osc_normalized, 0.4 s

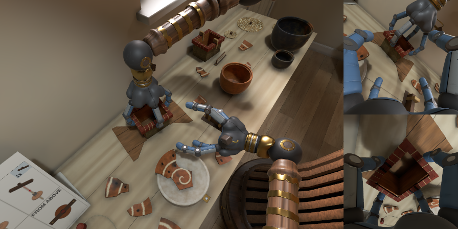R 763 -44 100, 0 0 -100, -77 64 0, 110, tips 0 -63 179, 78 3 178, -1 67 179, -79 3 179. L 574 -1 150, 94 -20 -27, 24 -19 95, 169, tips 0 95 179, 94 0 179, 0 -94 179, -95 0 179. Base. Camera 546 334 720, 17 -53 -83, -96 -29 -2

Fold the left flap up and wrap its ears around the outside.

[-0.058, 0.045, 0.002, -0.002, 0.000, -0.462, 0.03, 0.000, 0.000, 0.000, 0.000, 0.000, 0.000, 0.000, 0.000, 0.000, 0.000, 0.000, 0.000, 0.025, 0.040, 0.005, -0.174, 0.075, 0.048, -0.74, 0.000, 0.000, 0.000, 0.000, 0.000, 0.000, 0.000, 0.000, 0.000, 0.000, 0.000, 0.000, 0.000, 0.000, 0.000]
